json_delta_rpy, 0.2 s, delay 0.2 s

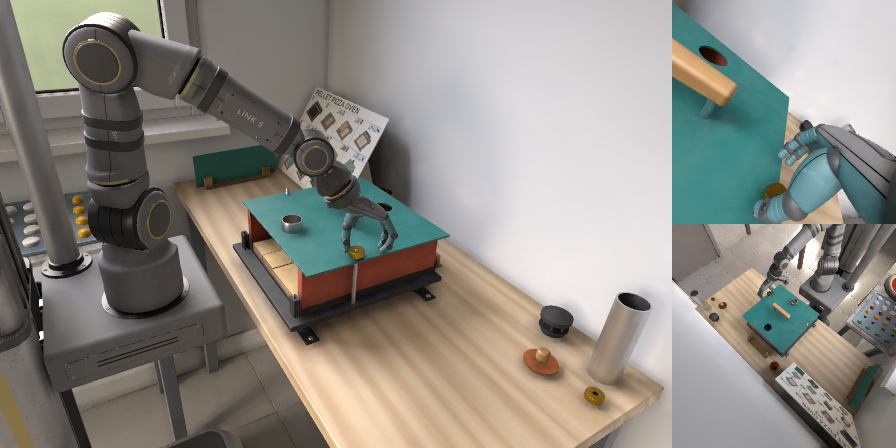R 429 -156 162, -1 0 -100, 94 -35 -1, 52, tips 13 4 104, 18 68 105, 3 69 105. Base. Camera 7 -748 601, 45 75 -48, 87 -50 4

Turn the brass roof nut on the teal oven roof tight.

{"arm": {"position": {"x": 4.1, "y": -6.6, "z": 1.1}, "grip": 0.52, "thumb": {"thumb_x": 0.0, "thumb_y": 2.2, "thumb_z": -0.4}}}
